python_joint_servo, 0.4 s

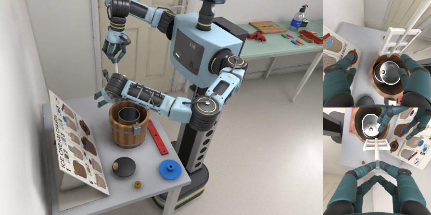R joints 107 44 -82 115 102 -100 62, 417 -132 384, 13 0 -99, 98 17 13, 1, tips 18 -7 130, 19 10 131, -19 5 130, -19 -4 131. L joints 83 32 -83 87 116 -67 50, 482 -17 274, -16 -64 -76, -98 4 17, 100, tips 19 58 131, 19 -58 131, -19 -58 131, -19 58 131. Torso joints 770. Base. Camera 797 737 952, -47 -59 -66, -84 53 12
right.servo_j([1.868, 0.774, -1.423, 2.002, 1.787, -1.752, 1.089])
right.gripper.move(0.001)
right.move_thumb(0.018, -0.007, 0.130)
right.move_index(0.019, 0.010, 0.131)
right.move_middle(-0.019, 0.005, 0.130)
right.move_ring(-0.019, -0.004, 0.131)
left.servo_j([1.442, 0.553, -1.448, 1.524, 2.022, -1.163, 0.874])
left.gripper.move(0.100)
left.move_thumb(0.019, 0.058, 0.131)
left.move_index(0.019, -0.058, 0.131)
left.move_middle(-0.019, -0.058, 0.131)
left.move_ring(-0.019, 0.058, 0.131)
torso.move(0.770)
base.move(0.000, 0.000, 0.000)

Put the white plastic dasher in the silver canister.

right.servo_j([1.878, 0.512, -1.415, 1.971, 1.667, -1.751, 0.602])
right.gripper.move(0.000)
right.move_thumb(0.018, 0.021, 0.111)
right.move_index(0.019, -0.032, 0.097)
right.move_middle(-0.019, -0.032, 0.098)
right.move_ring(-0.019, 0.036, 0.096)
left.servo_j([1.625, 0.723, -1.647, 1.775, 1.632, -1.164, 1.567])
left.move_thumb(0.019, 0.059, 0.131)
left.move_ring(-0.019, 0.058, 0.132)
base.move(0.000, 0.000, 0.001)
